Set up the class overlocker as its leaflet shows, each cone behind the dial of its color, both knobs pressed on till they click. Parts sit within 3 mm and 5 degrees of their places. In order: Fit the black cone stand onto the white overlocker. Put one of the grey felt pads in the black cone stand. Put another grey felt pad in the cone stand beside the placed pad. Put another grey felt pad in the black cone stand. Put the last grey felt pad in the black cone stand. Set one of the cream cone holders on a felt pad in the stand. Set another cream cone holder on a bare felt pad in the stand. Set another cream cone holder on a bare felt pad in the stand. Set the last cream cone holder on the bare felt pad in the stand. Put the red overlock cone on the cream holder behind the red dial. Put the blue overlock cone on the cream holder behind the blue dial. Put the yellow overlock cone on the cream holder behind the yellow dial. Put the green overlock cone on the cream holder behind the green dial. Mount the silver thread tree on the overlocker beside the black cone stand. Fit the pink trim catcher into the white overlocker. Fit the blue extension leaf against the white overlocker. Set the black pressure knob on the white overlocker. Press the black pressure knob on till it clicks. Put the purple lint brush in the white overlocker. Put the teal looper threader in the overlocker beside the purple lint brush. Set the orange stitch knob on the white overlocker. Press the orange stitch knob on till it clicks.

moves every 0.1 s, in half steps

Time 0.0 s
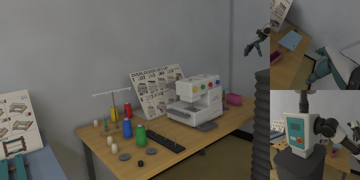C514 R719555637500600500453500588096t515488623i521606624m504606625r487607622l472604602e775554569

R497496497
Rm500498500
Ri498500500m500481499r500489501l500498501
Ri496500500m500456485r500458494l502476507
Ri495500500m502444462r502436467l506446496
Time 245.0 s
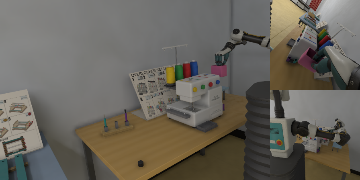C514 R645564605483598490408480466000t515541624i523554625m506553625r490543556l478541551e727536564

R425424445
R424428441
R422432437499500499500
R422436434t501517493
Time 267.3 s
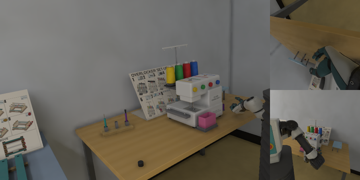C514 R655620571499477597490597523035t515522625i524572626m506572625r490541566l479539560e722572506

R518500614497484500500
R504500620497490497500
R489496619496494496500
R479494618496496496500
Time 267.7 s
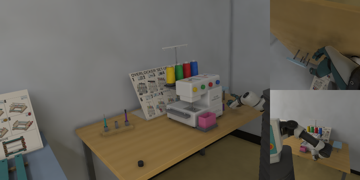C514 R657621594491479597489597520035t515522625i524572626m506572625r490541566l479539560e718556528

R467492615494496494500
R459492613493500493500
R452490612491502492500
R449490609491502492500
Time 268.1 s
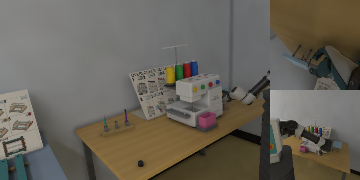C514 R650620617490483598493598516035t515522625i524572626m506572625r490541566l479539560e708555537

R454492594491504492500
R462494577491506492500
R476496552
R487496529496504496500
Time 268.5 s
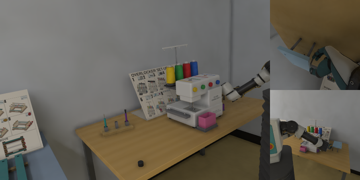C514 R643620634492488599498599511035t515522625i524572626m506572625r490541566l479539560e696563538

hold
hold
hold
R500498497
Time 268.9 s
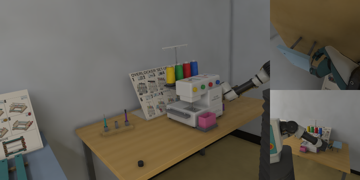C514 R642620635493489599499599510035t515522625i524572626m506572625r490541566l479539560e695564538

hold
hold
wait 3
R501492499
hold
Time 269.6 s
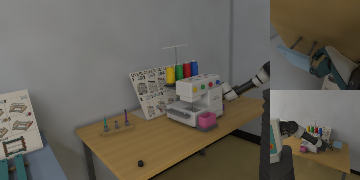C514 R642620635493490599499599510035t515522625i524572626m506572625r490541566l479539560e695564538

hold
hold
R498496514
R495494534
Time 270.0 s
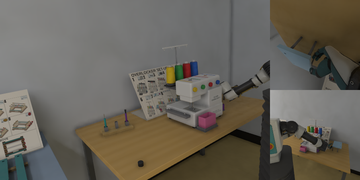C514 R643619637493489599499599511035t515522625i524572626m506572625r490541566l479539560e694564538

R493494557
R492494564503500500500
R492494564
R494496552t500505500i500494500m500495500
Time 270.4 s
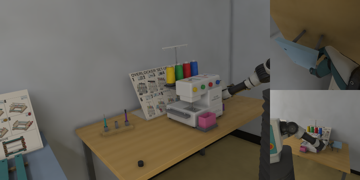C514 R641619650493488599499599512034t515522625i524572626m506572625r490541566l479539560e683569538

R497496535t501508499i500495499m500497499r500500499l500500499
R499496516t500504500i500495500m500495500r500499500l501500500
R500494503t501509498i499495499m500496499r500500499l500500499
R501494499t500499500i500501500m500501500r500500501l501500500
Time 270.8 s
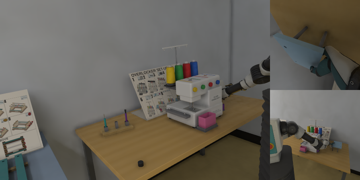C514 R641619654493488599499599512020t515530624i523565625m506566625r490540566l479539559e675570538

Ri500501500m500499500
Rt499501501i501496501m500496501
Ri500496500m500496500
Rt500504500i500494500m500495500
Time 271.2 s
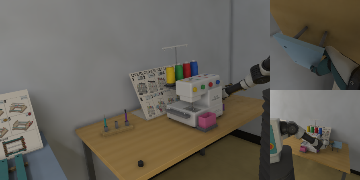C514 R641619654493488599499599512017t515531624i524562626m506563625r490540566l479539559e675570538

Rt500505500i500493500m500495500
Rt500504500i500495500
Rt500502500i500500499m500495500
Rt501511496i498493497m500495497r500500499l500500499
